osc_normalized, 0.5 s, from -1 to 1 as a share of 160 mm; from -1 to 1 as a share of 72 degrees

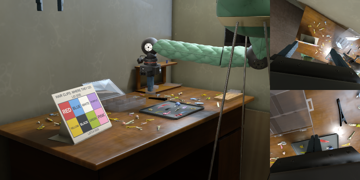R 636 -472 83, 0 0 -100, -24 -97 0, 1. L 850 -6 470, 0 0 -100, 0 -100 0, 110. Base. Camera -112 1153 450, 45 -87 -20, -89 -46 0

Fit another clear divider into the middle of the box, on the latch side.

[0.432, 0.459, -0.008, 0.000, 0.000, 0.000, 1.00, 0.001, 0.002, -0.001, 0.000, 0.000, 0.000, -1.00, 0.000, 0.000, 0.000]
